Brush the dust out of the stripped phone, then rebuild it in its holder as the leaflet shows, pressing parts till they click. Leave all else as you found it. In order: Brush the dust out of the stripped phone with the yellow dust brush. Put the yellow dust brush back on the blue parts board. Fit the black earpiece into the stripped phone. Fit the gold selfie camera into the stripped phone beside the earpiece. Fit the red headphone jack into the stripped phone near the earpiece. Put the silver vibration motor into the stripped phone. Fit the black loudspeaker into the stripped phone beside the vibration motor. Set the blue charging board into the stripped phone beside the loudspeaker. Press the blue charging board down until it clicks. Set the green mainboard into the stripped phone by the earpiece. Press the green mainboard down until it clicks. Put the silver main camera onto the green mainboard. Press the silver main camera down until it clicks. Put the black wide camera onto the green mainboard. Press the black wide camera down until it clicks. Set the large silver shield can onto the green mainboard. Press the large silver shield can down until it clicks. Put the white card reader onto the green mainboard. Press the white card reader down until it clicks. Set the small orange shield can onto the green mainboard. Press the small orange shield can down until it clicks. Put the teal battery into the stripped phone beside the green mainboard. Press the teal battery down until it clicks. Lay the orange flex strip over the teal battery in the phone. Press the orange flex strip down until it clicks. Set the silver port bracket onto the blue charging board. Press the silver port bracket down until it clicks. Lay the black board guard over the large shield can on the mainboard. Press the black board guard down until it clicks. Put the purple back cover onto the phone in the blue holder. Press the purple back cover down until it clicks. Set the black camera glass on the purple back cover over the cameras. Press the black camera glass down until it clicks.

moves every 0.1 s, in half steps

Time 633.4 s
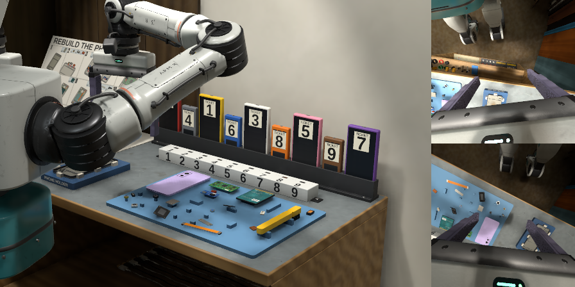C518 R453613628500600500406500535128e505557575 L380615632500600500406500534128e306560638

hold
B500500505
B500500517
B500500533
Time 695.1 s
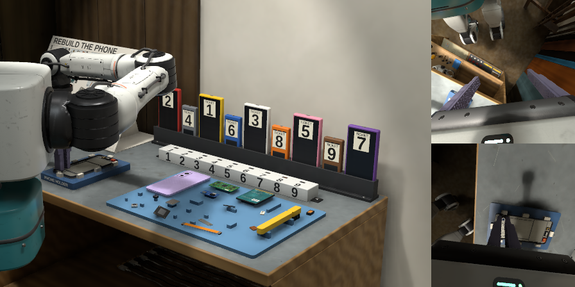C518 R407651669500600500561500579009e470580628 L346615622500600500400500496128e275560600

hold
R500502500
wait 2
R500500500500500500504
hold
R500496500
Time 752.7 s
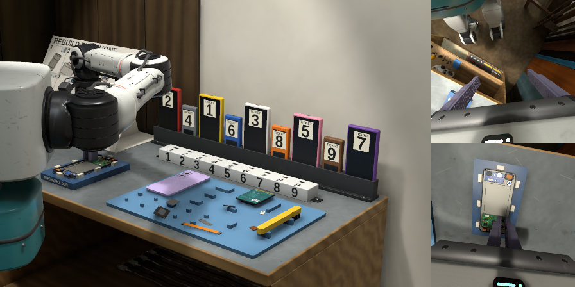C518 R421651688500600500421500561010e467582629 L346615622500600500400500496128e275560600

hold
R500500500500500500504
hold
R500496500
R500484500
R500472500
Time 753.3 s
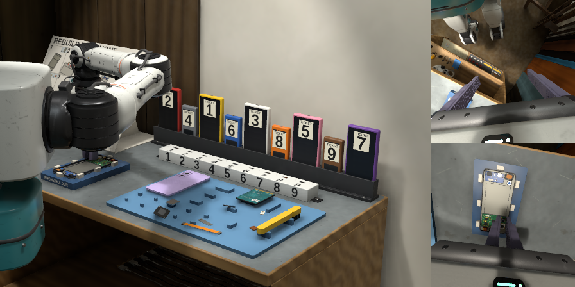C518 R421650688500600500421500561014e467581629 L346615622500600500400500496128e275560600

R500480500
hold
R500500500
hold
R500500500500500500486
hold
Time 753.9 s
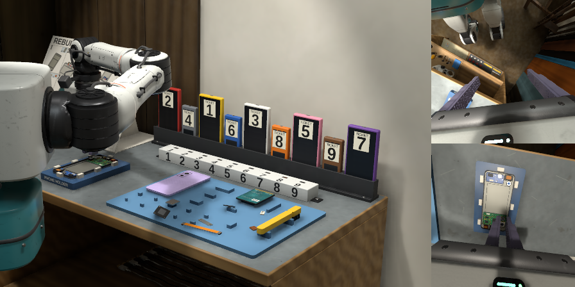C518 R421647688500600500421500561014e467580629 L346615622500600500400500496128e275560600

hold
hold
hold
hold
R500502500
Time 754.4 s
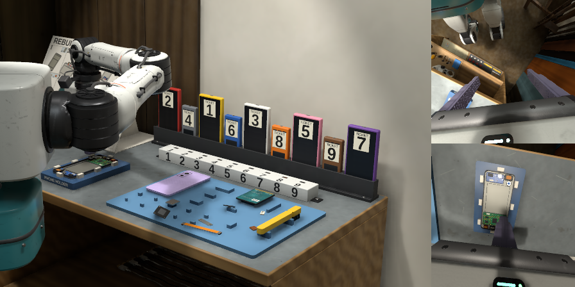C518 R421647688500600500421500561000e467580629 L346615622500600500400500496128e275560600

R498510499
R498518499
R500518500
R500514500
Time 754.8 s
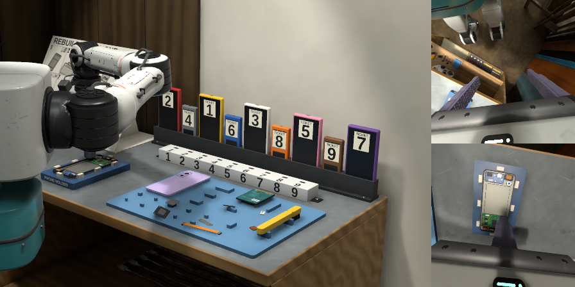C518 R421650688500600500421500561000e467581629 L346615622500600500400500496128e275560600

R500512500
R500516500
R500524500
R500530500
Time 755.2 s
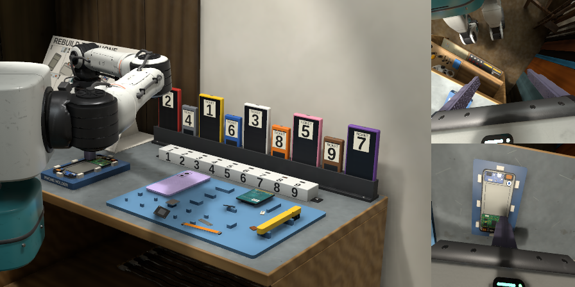C518 R421651688500600501421499561000e467582629 L346615621500600500400500496128e275560600

R502528501498500499500
hold
R502516501
R502504501
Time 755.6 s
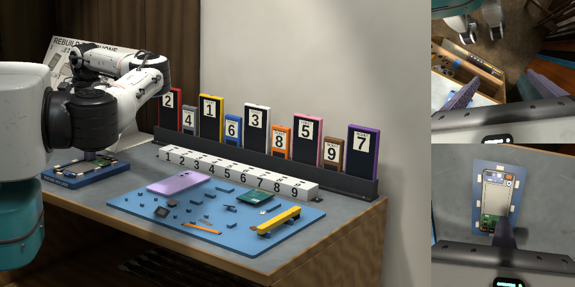C518 R421651688500600500421500561000e467582629 L346615621500600500400500496128e275560600

R500502500
R500502500
hold
hold
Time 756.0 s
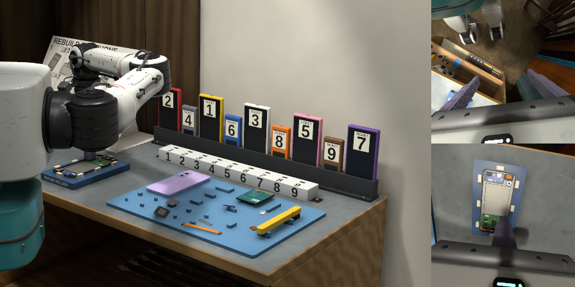C518 R421651688500600500421500561000e467582629 L346615622500600500400500496128e275560600

R504484498500502500532
R512466489500508500500
R531466466500524500500
R553482443500540500500
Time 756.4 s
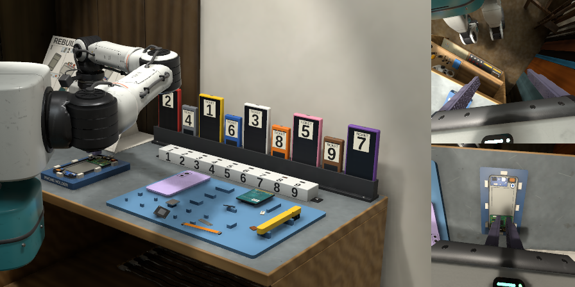C518 R426645683500600500430500571025e473579627 L346615622500600500400500496128e275560600

R563492431500548500500
R566498426499550502500
R567500424499550502500
R569500425497552501500e580492442
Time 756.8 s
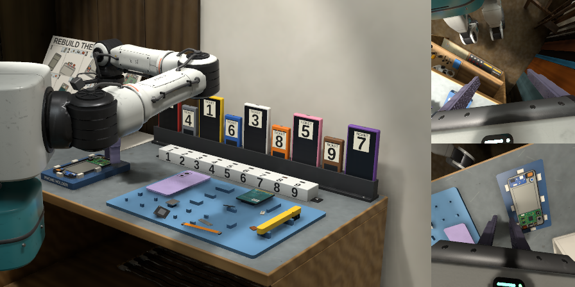C518 R441645667500600501461499592032e493578616 L346615622500600500400500496128e275560600

R569500425497552501500
R567500424497552501500
R567500424497552501500
R569500425498552499500
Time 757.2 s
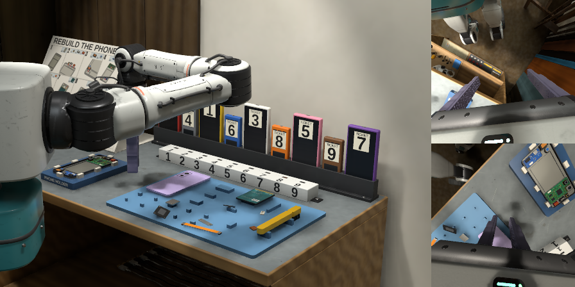C518 R455644650500600501500499600032e509578601 L346615622500600500400500496128e275560600

R569500425498552499500
R567500424497550501500
R569500425497550501500
R568500427498550499500
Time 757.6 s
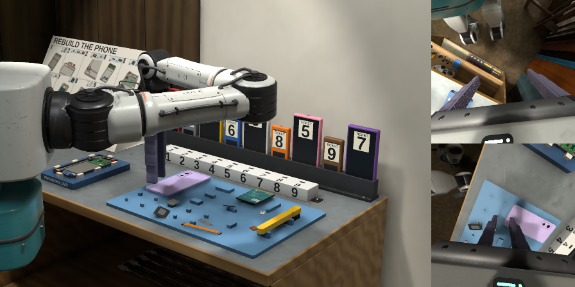C518 R471644634500600501538499592032e521581581 L346615622500600500400500496128e275560600

R561500434498546499500
R551502442497540501500
R535506460497528501500
R520510477498514499500
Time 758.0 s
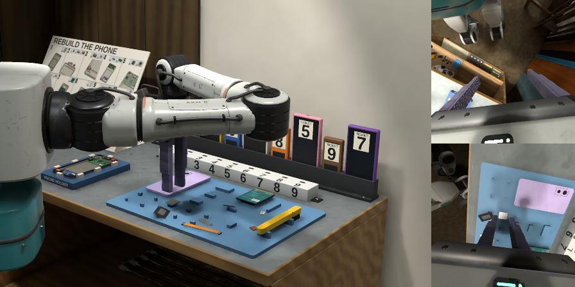C518 R480645623499600500561500580032e525584564 L346615622500600500400500496128e275560600

R508506491498506499500
R504502498
hold
hold
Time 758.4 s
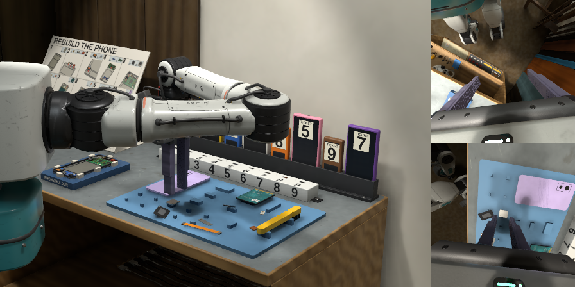C518 R481646622500600500562500579032e526585562 L346615622500600500400500496128e275560600

R492514505
R486528510
R490530508
R498526503
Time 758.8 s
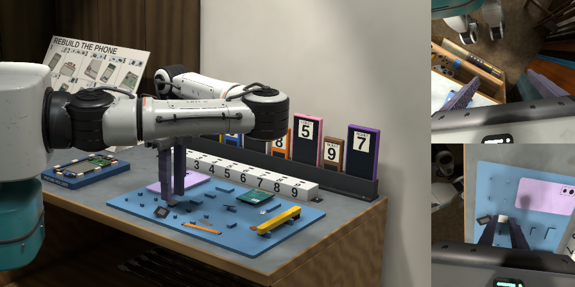C518 R479651624500600500562500579032e525585565 L346615622500600500400500496128e275560600

R500520500
R500514500
hold
R500502500
